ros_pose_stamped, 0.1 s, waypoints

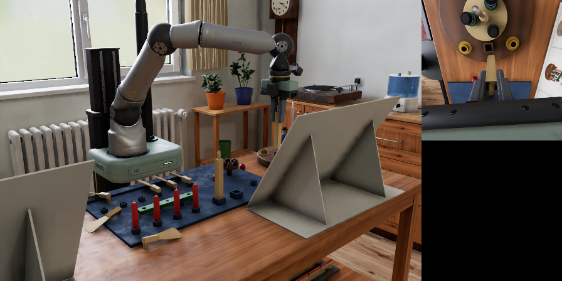R 572 259 167, 0 0 -100, 100 8 0, 15. Base. Camera 1387 -678 431, -75 61 -26, 63 77 -1
pose: {position: {x: 0.5725, y: 0.2594, z: 0.1675}, orientation: {x: 0.677, y: 0.736, z: 0.000, w: 0.002}}
gripper: {position: 0.0152}
base: {forward: 0.0000, left: 0.0000, turn_left: 0.000}

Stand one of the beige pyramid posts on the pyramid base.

pose: {position: {x: 0.5651, y: 0.2796, z: 0.1639}, orientation: {x: 0.678, y: 0.735, z: 0.001, w: 0.001}}
gripper: {position: 0.0005}
base: {forward: 0.0000, left: -0.0003, turn_left: 0.000}
